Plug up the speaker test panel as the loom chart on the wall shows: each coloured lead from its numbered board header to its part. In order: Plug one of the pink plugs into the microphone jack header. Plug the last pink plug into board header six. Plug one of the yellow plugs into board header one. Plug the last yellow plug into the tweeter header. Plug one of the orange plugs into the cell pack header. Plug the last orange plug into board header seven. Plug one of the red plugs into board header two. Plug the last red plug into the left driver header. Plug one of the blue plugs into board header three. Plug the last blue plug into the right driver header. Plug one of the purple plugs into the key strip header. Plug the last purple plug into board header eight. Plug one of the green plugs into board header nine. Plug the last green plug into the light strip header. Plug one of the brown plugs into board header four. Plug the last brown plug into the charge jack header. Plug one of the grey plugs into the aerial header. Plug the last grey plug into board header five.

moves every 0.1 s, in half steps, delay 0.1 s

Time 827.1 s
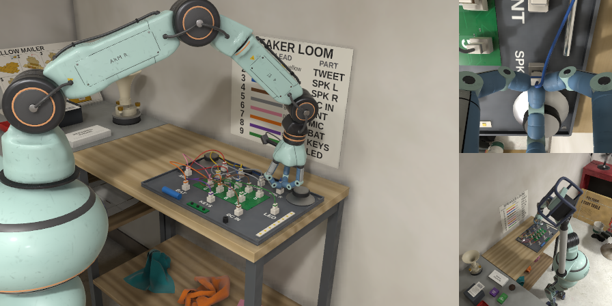C522 R538639531489599511595507532003t500488634i512509634m500501630e479525507

R500506500496500495500
R500506500496498495500i488486488
R500506500496500495500
R500508500495500497500
R500508500495500497500
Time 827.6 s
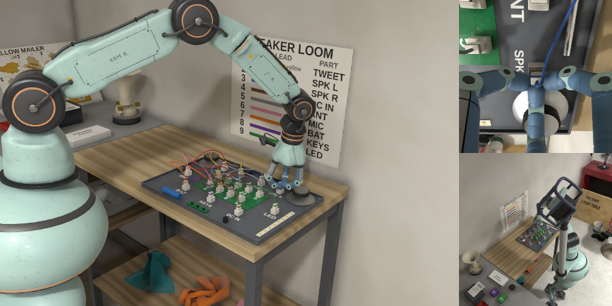C522 R538639531493599508595505532003t500487633i513509634m501500630e478524508

R500508500497500497500
Rm506496494
hold
R500508500i488485489
hold
R500508500497500500500t500513491i487484487m507496494
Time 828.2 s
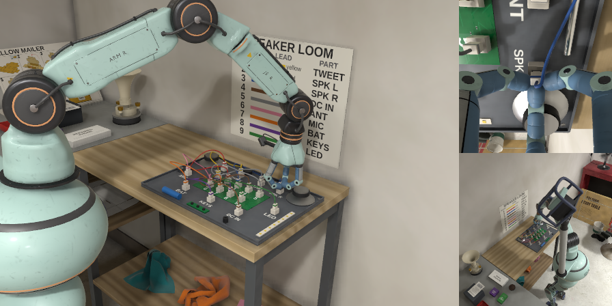C522 R538640531494600506595504532004t500487633i513508634m501500630e478523508

R500510500496500498500t500514490i486484486m508496493
R500510500496500495500
R500510500496500495500i486483486
R500508500496500495500
R500510500495500497500
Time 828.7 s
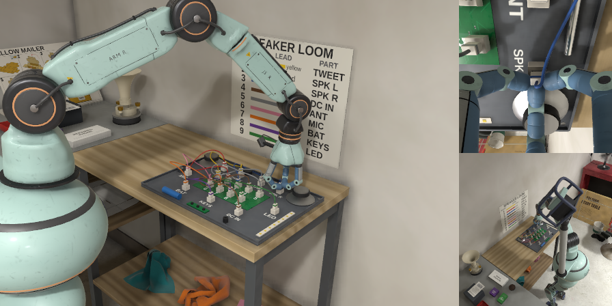C522 R538640531497600504595502532004t500487633i513508634m501500629e477522509

R500510500493500495500
R500512500495500494500m507496495
R500512500496500495500
hold
hold
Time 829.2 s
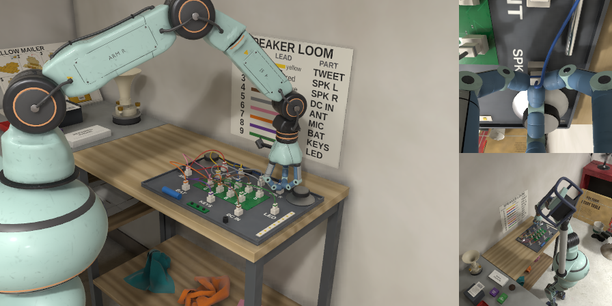C522 R539641531501600500595499531004t500487634i513508634m502500630e476522510

hold
R500504500493500495500t500508495i492492494m503499498
R498502501488500489500t500499500i499500500m501500500
R498500501486500483500t500498500i502501500m498501500
R497498503486500483500t500495500i504502500m496502500
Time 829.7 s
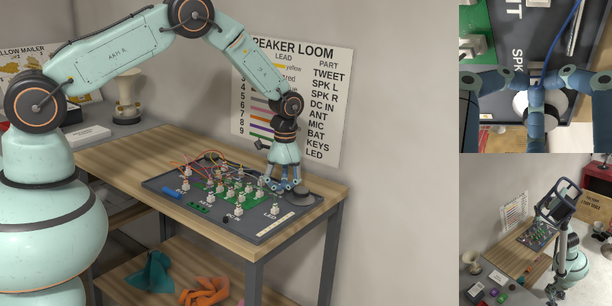C522 R539641531506600494595496532005t500486634i513508634m502500630e474520513

R495494504487500488500t500491500i508504500m485508501
R495492504491500492500t500495499i506503499m481511501
R498488504t500499499i500500499m485508502
R497486503m493504502
R498486501501500502500m499500501
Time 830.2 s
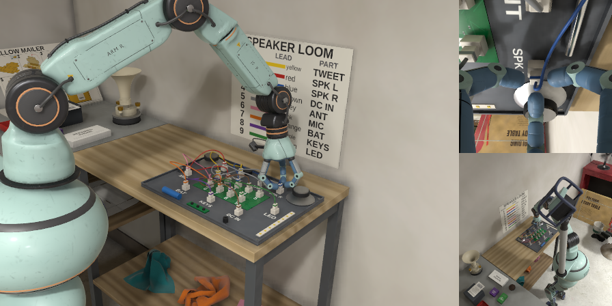C522 R538638531515598486594490532025t500480633i519511633m484510631e471517515

R498488501504500505500
R500492500504500505500
hold
Rm500500501
hold
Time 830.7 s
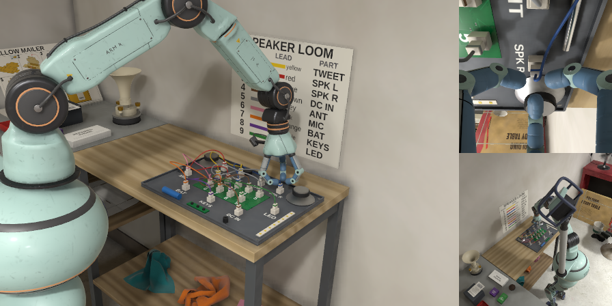C522 R538636532512599488594492532023t500481633i517510633m484510632e471516515

hold
R498506501
R497512503500500497500
R497514503
R498512501
R500510500
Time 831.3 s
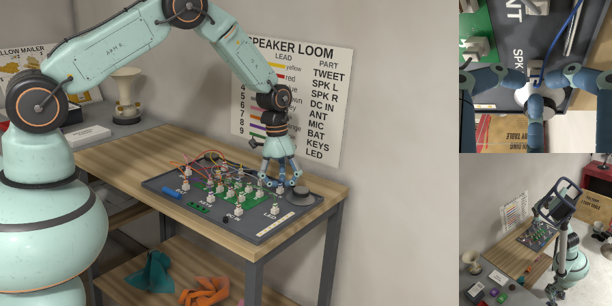C522 R537638532513598489594491532023t500481633i517510633m484510633e471517515

hold
hold
hold
R499500498t500505500i495497500m505497500
R499500498500500503500
Rt500505500i495497500
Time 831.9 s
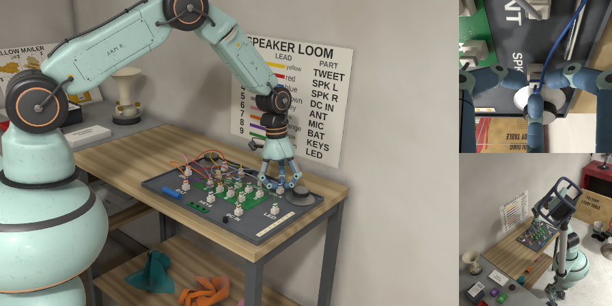C522 R537639532513598489594491532018t500483633i515508633m486508633e472518515

R500502500501500502500t500504500m505497500
R500502500503500503500t500500499i498499499m501499500
R500500500504500505500t500502498i495497497m504498497
R500500500505500506500t500505497i492495495m506497495
R500500500507500508500m506496495
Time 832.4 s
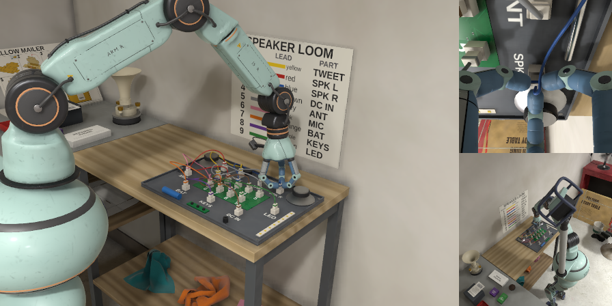C522 R537640532510599491595494532010t500486632i512508633m491505632e472518514

R502502499507500508500i492495495m504497498
R502502499507500508500
R500502497508500509500
R500502500508500506500i493495495m502499499
R500502500505500506500m503498498
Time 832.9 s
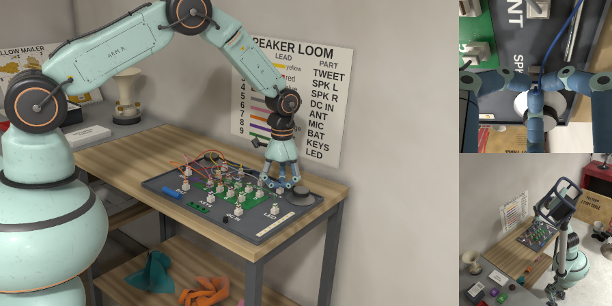C522 R537640532503600497595498532007t500487632i512508633m493504630e474520512

R499502498505500506500m502499499
Rt500504498i494495496
Ri493495495
R500500500i493494495m503498499
Rt500505497i492494494m503498498
hold
R500500500496500495500t500502498i496496496m500500499
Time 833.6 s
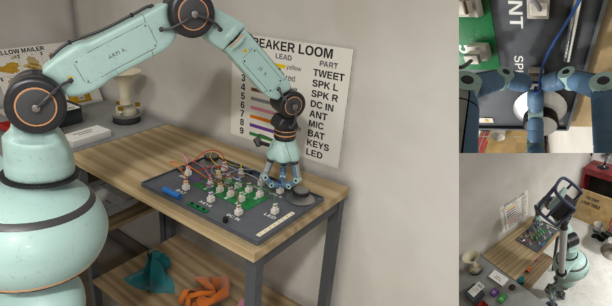C522 R537640532500600500595500531007t500487633i511508633m493504630e475521511

R500498500492500491500t500497499i502500498m493504501
R500496500488500489500t500493500i506502499m489506502
R498494501490500488500t500493501i506502500m490506503
R500490503492500491500t500495501i506502500
R501486502495500494500t500498500i502501500
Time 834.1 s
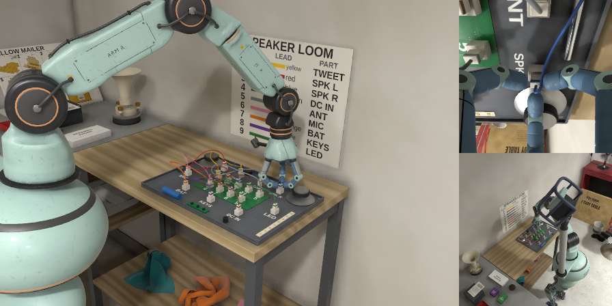C522 R537639532508599493595495532022t500480633i517510633m484509632e472518514

R503482500
R503476500501500502500
R503464500
R502450499
R502428493501500502500
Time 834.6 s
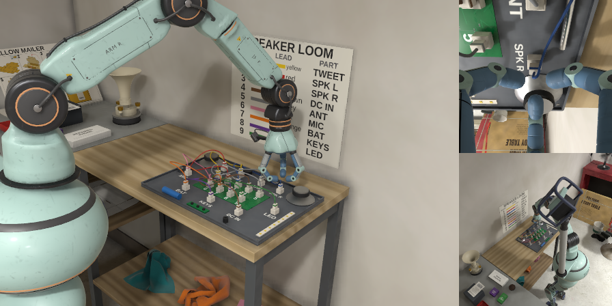C522 R538631532509599492595494532025t500479632i518510632m482510633e470513513

R502406487503500503500
R499392474
R492396460501502504500
R469418440502502506500
R443448422504500505500
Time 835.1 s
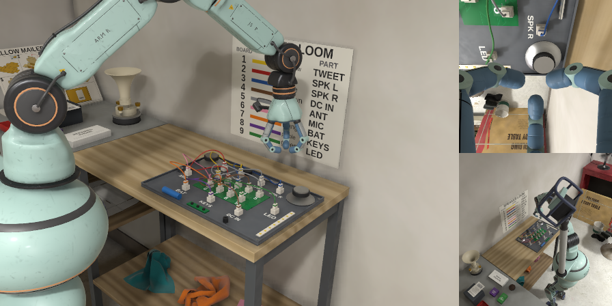C522 R536606525507600494595495531025t500479632i518510632m482511633e460497504

R427468413504500505500
R420480411
R420488411502502506500
R419490409502502506500
R420488411502500506500
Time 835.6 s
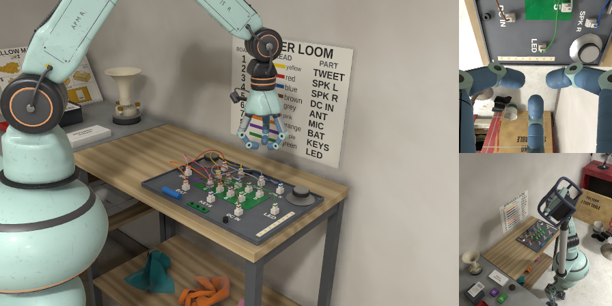C522 R516599502504600498595497530025t500479632i518510632m482511633e444483492

R418488412502500506500
R424490418
R433492426
R453494448498500504500
R470496465
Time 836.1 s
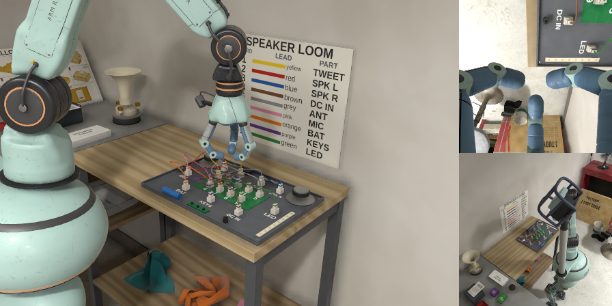C522 R496596480501600500595499530025t500479632i518510632m482511633e430475485

R486498483500500503500
R496500495
hold
hold
hold
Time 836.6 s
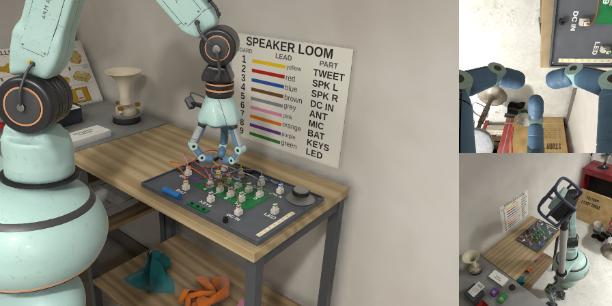C522 R493595477500600500595500530025t500479632i518510632m482511633e429475485

hold
hold
hold
hold
hold
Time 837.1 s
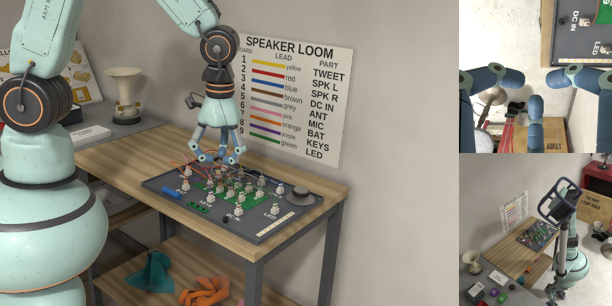C522 R493595477500600500595500530025t500479632i518510632m482511633e429475485

hold
hold
hold
hold
hold
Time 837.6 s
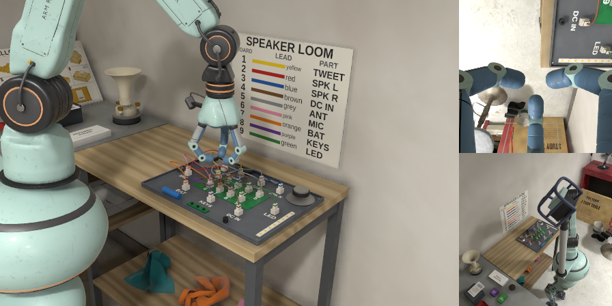C522 R493595477500600500595500530025t500479632i518510632m482511633e429475485

done
